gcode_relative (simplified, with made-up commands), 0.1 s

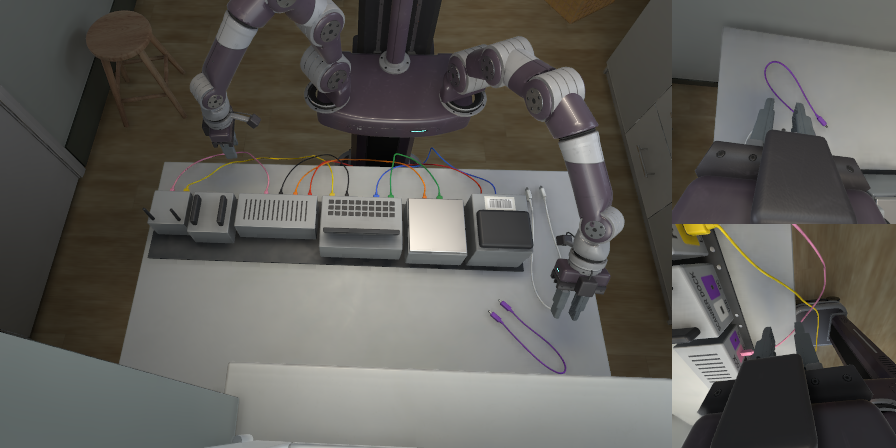R 247 -436 117, 1 0 -100, -100 -8 -1, 30. L 658 370 132, 59 -6 -81, -8 -100 1, 28. Base. Camera 914 -105 1139, -41 -4 -91, -5 100 -2

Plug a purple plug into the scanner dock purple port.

T1 G91 G1 X-0.2 Y0.2 Z0.5
T2 G91 G1 X11.9 Y9.5 Z-14.3 A0.3 B-1.7 C-0.2 S28.3
